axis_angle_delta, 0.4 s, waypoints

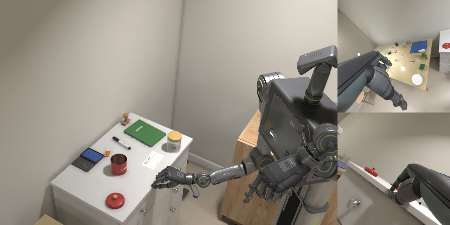R 591 -261 4, 79 -19 -58, 56 -15 81, 0, tips 19 46 148, 19 65 149, 8 52 79, -12 49 71, -25 48 64. L 442 408 653, 0 0 -100, -100 0 0, 83, tips 18 13 147, 18 -124 147, 7 -52 88, -12 -47 79, -25 -47 71. Camera 980 1056 1521, -25 -76 -60, -96 26 7

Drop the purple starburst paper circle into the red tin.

right position: -0.2 0.0 0.6; rotation: -0.85 0.25 0.47 0.1; gripper: 0.0; thumb: 0.0 0.5 -0.1; index: 0.0 -0.6 -0.2; middle: 0.0 0.0 0.1; ring: -0.1 0.1 0.0; little: 0.0 0.0 0.0
left position: 0.0 0.0 0.0; gripper: 8.3; thumb: 0.0 0.0 0.0; index: 0.1 0.0 0.0; middle: 0.0 0.0 0.1; ring: 0.0 0.0 0.0; little: 0.0 0.0 0.0
